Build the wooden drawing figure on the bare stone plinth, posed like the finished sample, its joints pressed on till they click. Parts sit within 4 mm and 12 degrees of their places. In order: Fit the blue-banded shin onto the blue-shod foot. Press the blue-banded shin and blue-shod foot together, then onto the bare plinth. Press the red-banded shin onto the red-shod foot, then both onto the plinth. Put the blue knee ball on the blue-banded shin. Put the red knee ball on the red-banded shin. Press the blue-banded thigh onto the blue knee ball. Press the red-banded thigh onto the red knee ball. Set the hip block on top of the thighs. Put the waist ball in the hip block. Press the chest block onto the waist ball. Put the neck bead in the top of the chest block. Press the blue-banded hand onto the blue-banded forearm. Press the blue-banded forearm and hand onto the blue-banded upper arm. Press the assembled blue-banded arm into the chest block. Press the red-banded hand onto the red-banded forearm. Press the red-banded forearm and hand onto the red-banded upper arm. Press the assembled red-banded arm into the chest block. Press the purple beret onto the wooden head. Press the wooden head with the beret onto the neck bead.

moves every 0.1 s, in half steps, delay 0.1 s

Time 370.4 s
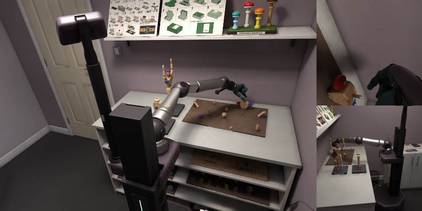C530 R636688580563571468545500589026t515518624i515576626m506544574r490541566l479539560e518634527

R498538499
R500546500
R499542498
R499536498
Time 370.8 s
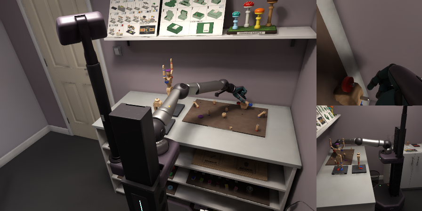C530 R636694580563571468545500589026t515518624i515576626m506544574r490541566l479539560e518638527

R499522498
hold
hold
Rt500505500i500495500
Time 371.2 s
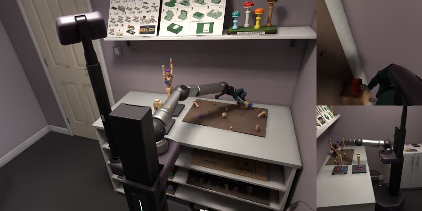C530 R636697580563571468545500589026t515518624i515576626m506544574r490541566l479539560e518640528

hold
Rt500505500i500495500
Rt500504500i500494500
Rt500503500
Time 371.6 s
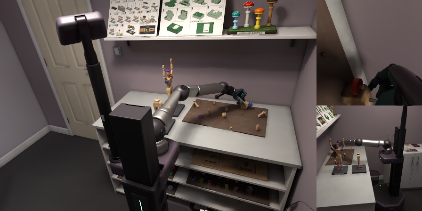C530 R636697580563571468545500589017t515524624i515569626m506544574r490541566l479539560e518640528

Rt500503500i500494500
Ri500495499
Rt501509498i501489497m500500498r500500498l500501498
Rt501516496i502484495m500500497r500500497l501500497
Rt501517495i502484495m500500497l501501497
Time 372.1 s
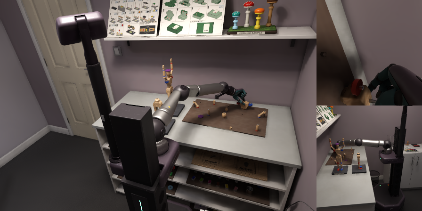C530 R636697580563571468545500589015t515525624i515567625m506544572r490541564l479539558e518640528

Rt501519495i502483495m500500497r500500497l501501497
Rt501518495m500500497r500500497
Rm500500497r500500497l500500498
Ri503483495m500500497r500500497l500500498
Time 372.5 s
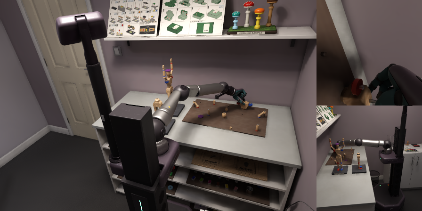C530 R636697580563571468545500589015t515525624i515566625m506544568r490540561l479540555e518640528

hold
Rm500500497r500501497l500501498
hold
R499496498m500500497l500501498
R499486498m500501498r499501498
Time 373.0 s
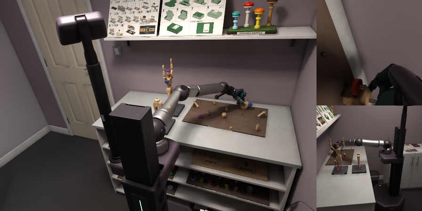C530 R636697580563571468545500589015t515525624i515567625m506544565r490541558l479541552e518640528

R495476497
R477460494
R455450490499500498500
R420440484499498498500e413408521
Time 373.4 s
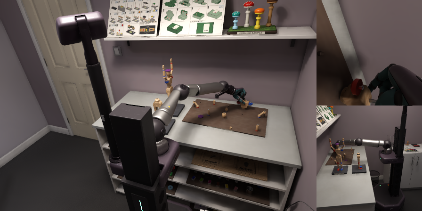C530 R635694580563571468545500589015t515525624i515567625m506545563r490542556l478541551e515636529

R392434480e389388518
R369436474499496498500
R356438471
R352442471498496499500
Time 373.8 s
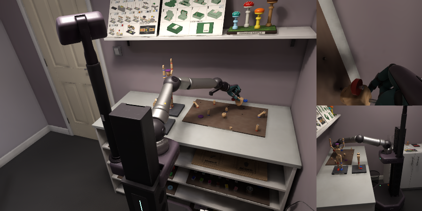C530 R617683577565570469543499590015t515525624i515567625m506545563r490542556l478541551e498618530

R352444471
R352444471498498499500
R352446471e361434468
R352446471500498500500e360442462
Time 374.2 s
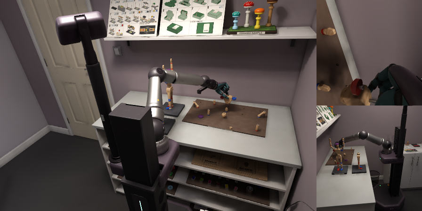C530 R595675572566569470542499591015t515525624i515567625m506545563r490542556l478541551e476606527

R354446470500498500500e360454456
R354448470e352474456
R352448471500498500500e347492453
R352448472e345504447
